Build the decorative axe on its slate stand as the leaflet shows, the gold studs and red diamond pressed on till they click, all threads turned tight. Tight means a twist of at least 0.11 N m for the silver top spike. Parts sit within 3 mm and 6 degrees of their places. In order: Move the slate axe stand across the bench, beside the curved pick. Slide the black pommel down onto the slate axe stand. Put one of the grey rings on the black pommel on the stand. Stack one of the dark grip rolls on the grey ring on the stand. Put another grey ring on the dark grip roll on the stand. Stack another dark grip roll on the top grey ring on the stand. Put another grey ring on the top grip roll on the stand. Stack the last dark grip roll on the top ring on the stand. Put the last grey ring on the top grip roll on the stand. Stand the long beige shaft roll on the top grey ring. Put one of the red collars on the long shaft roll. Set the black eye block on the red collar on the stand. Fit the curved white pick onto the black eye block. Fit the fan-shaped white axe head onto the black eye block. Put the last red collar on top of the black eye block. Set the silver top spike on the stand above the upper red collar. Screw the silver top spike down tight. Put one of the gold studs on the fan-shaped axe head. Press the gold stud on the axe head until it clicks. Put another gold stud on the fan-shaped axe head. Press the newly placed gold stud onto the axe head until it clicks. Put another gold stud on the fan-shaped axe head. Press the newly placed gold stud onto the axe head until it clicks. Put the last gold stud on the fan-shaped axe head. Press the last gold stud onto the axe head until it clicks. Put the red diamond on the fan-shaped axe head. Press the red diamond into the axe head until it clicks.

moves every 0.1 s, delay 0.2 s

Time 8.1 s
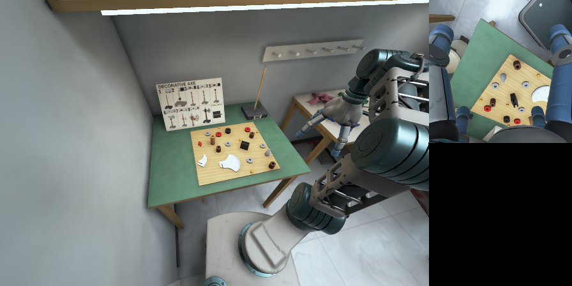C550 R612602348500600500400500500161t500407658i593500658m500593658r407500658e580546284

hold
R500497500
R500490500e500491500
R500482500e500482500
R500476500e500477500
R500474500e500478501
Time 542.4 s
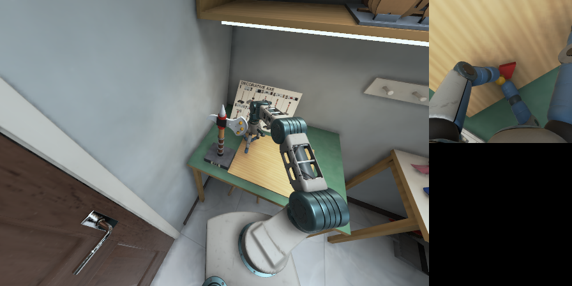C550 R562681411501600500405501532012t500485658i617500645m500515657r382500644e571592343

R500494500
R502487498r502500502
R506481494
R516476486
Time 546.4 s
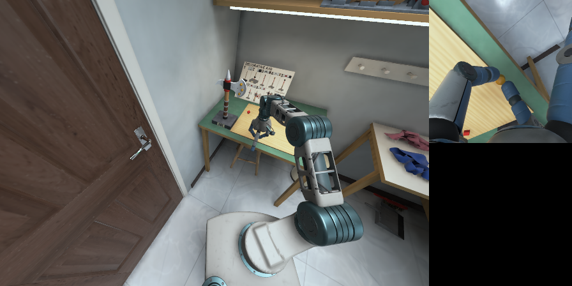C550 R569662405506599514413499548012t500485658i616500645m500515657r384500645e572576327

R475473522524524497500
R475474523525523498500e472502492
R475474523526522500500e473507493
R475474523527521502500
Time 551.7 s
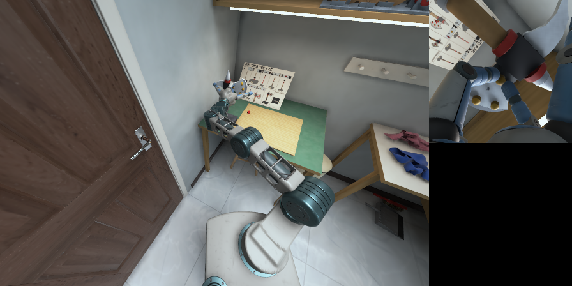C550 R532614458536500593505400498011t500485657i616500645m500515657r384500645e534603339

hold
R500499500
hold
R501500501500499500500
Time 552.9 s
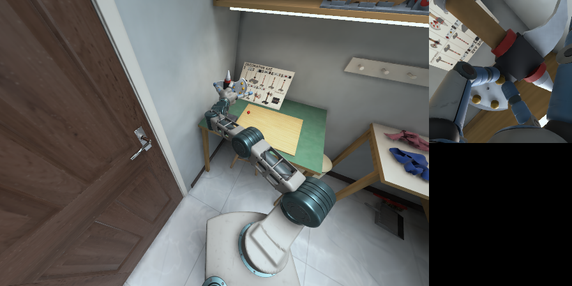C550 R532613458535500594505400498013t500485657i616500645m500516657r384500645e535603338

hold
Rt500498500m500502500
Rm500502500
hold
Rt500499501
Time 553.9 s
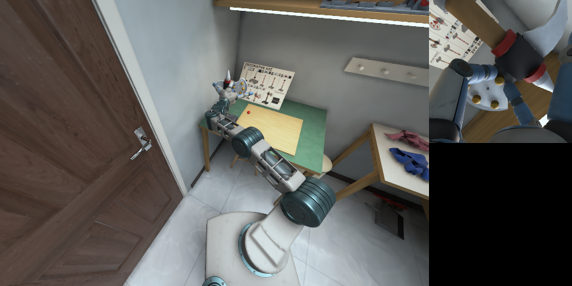C550 R532613458535500594505400498020t500481657i622500640m500519657r378500640e535603338

R498500494r497500497
R496500489
R495501483499497501500t500487500m500513501r498500498
R495504476498492502500m500513501
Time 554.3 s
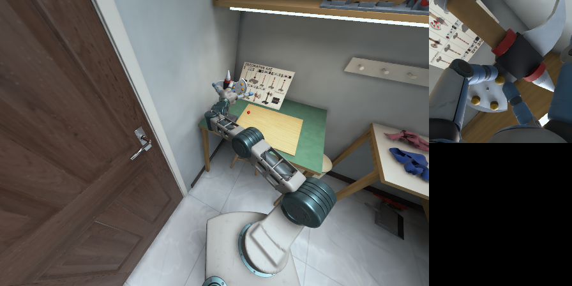C550 R532614456535500594505400498020t500480658i623500639m500519657r377500639e535602336

R499508471497486505500m500511500
R503511470496480509500
R510513473495477514500
R516512478494476519500
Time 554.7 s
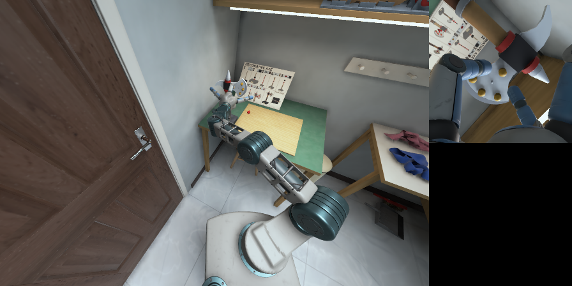C550 R530616446521504598510400502044t500468657i624500638m500531658r376500638e546595321

R521509484494478522500
R526504490493480525500e550483486
R529500497491482528500e550492496
R533496502490484529500e550497505
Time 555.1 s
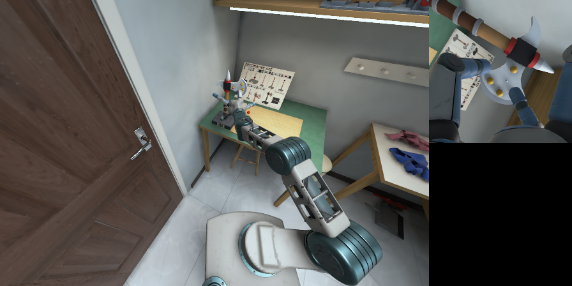C550 R536621438489512599534407515046t500468657i624500638m500532657r376500638e565585310

R533492506489485529500e548504511
R532492509488486530500
R532490512487488530500
R530491515485488530500
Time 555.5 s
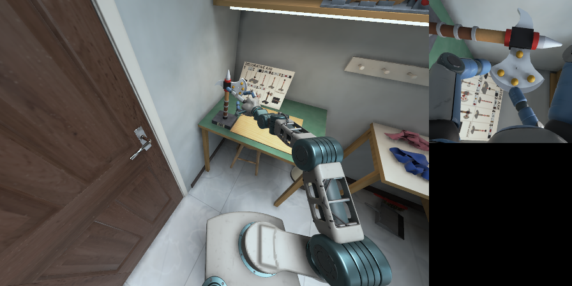C550 R548619439463515592563432537046t500468657i624500638m500532657r376500638e584586313

R528489517485489529500
R525489519485490528500
R520491518486491525500
R514494514489493519500
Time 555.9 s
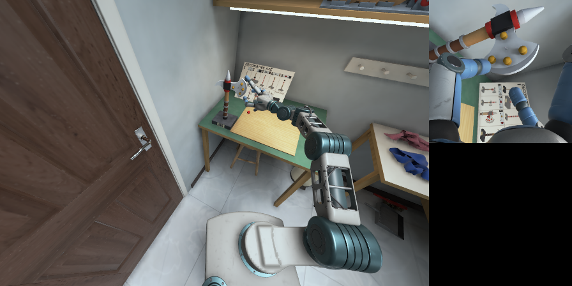C550 R559615444444513581577473558046t500468657i624500638m500532657r376500638e598592327

R508496508494496512500
R503497503498498505500
hold
hold
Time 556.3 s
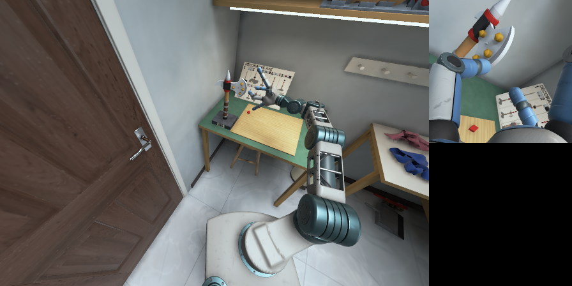C550 R564612449434509575575500566046t500468657i624500638m500532657r376500638e603597336

hold
R495500499
R489500500500499500500
R483500502500498500500e493503505
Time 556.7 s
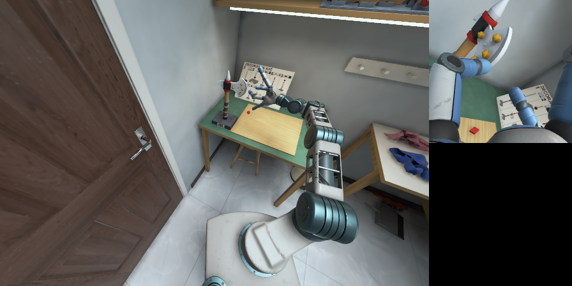C550 R564612449434509575575500566046t500468657i624500638m500532657r376500638e602597336

R480501506500498500500e491506508
R479501507500497500500
R479500507500497500500
R480501507500497500500
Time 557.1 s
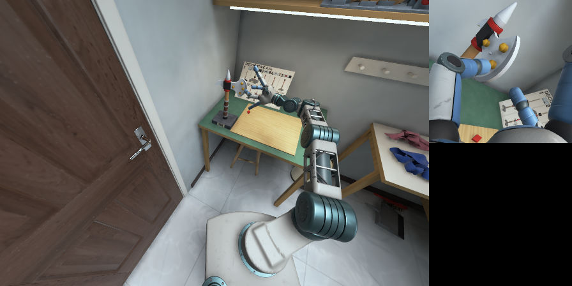C550 R556612451431509572572500569046t500468657i624500638m500532657r376500638e599598339

R481501507500497500500
R481501506
R481501506500498500500
R481500505500497500500
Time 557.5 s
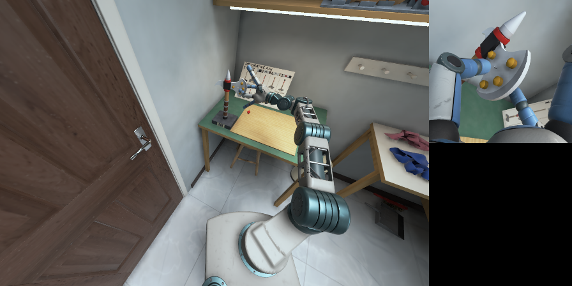C550 R547612454428509569570500572046t500468657i624500638m500532657r376500638e595599344

R481501506500497500500
R480501506500498500500
R481500505500498500500
R484500504500498500500
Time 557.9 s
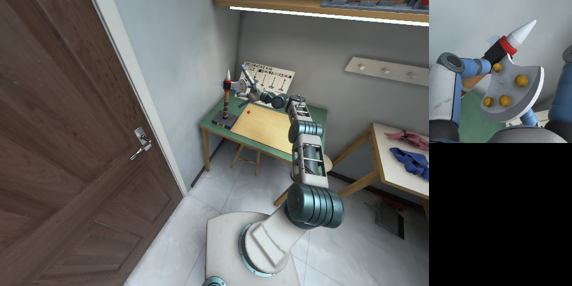C550 R539613456426509566567500575046t500468657i624500638m500532657r376500638e590600348

R489501504500498500500
R494500502
hold
R500500500
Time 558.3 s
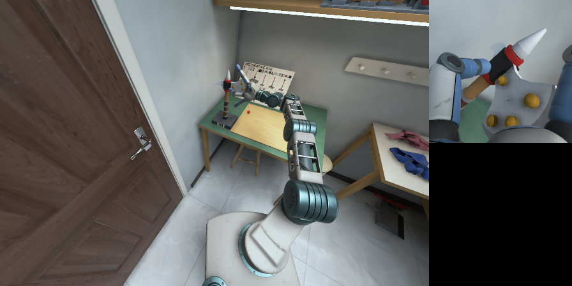C550 R534613458424509564565500576046t500468657i624500638m500532657r376500638e588601351

R500500500t500506500m500494500
Rt500512500m500488500
Rt500512500m500488500
Rt500512500m500488500
Rt500504500m500496500
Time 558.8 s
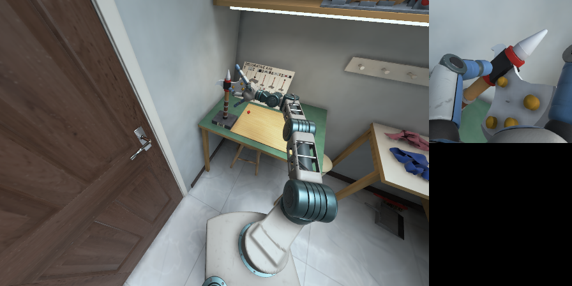C550 R534613458424509565565500576032t500475658i624500638m500526658r376500638e588601351

Rt500507497i499500501m500489495r501500501
Rt500515491i496500504m500476486r504500504
Rt500523485i493500506m500465475r507500506
Rt500523485i493500506m500464474r507500506
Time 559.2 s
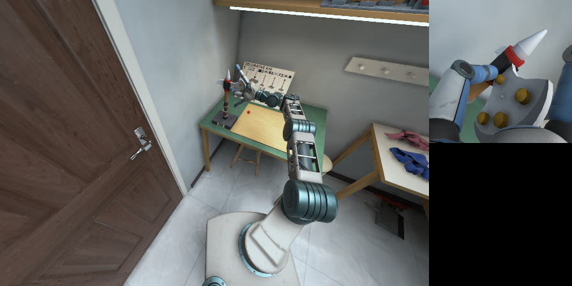C550 R534613458424509564565500576019t500482657i624500638m500519658r376500639e587601351

Rt500522486i493500506m500464474r507500506
Ri493500505r507500505
Ri493500505r507500505
Ri494500504r506500504
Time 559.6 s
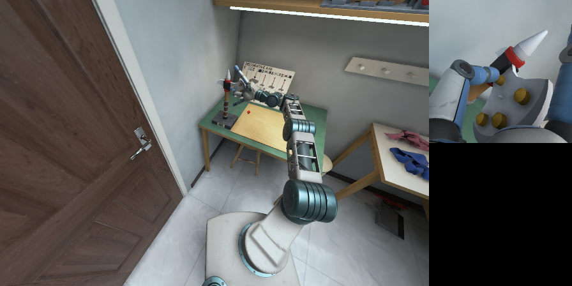C550 R534613458424509564565500576015t500484656i616500645m500518656r384500645e587601351

Ri493500505r507500505
Ri493500504r507500504
Ri495500503r505500503
Ri499500500r501500500
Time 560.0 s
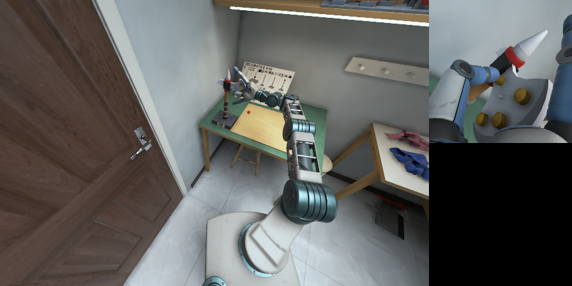C550 R534613458424509564565500576015t500484656i608500651m500518656r392500651e588601351

Ri497500501r502500501
Ri497500502r503500501
Ri495500503r504500502
Ri495500502r504500502
Ri499500500r504500502
